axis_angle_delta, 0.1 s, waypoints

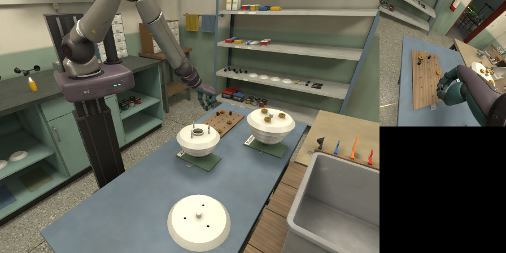R 302 451 129, 0 1 -100, 33 94 1, 4, tips 15 36 124, 24 56 126, 6 56 125, -10 41 57, -22 41 52. Base. Camera 1017 -152 577, -70 49 -51, 59 81 -3

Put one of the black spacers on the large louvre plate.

position: 4.7 -6.7 3.5; rotation: -0.83 0.39 -0.39 1.0; gripper: 0.0; thumb: 0.1 0.9 -0.3; index: -0.1 -0.6 -0.2; middle: 0.0 -0.4 -0.2; ring: -0.1 0.1 -0.1; little: 0.0 0.1 -0.1
base: 0.0 0.1 0.0
